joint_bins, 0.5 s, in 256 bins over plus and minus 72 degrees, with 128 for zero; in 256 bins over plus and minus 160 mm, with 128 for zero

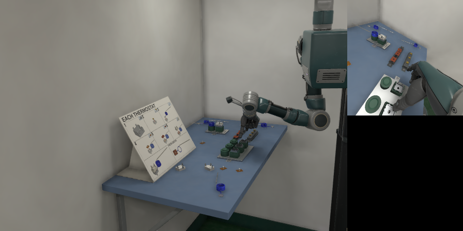R joints -8 -9 -18 118 -54 -115 105, 352 -159 86, 21 -7 -97, -28 -96 0, 70, tips 15 -10 123, 15 105 124, 6 43 74, -10 40 66, -22 39 60. Torso joints 784. Base. Camera 365 1502 642, 19 -94 -27, -98 -19 -5

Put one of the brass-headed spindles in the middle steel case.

124 142 132 140 141 129 114 128 128 142 127 128 118 130 128 128 128 128 128 128 128 128 128 128 128 128 128
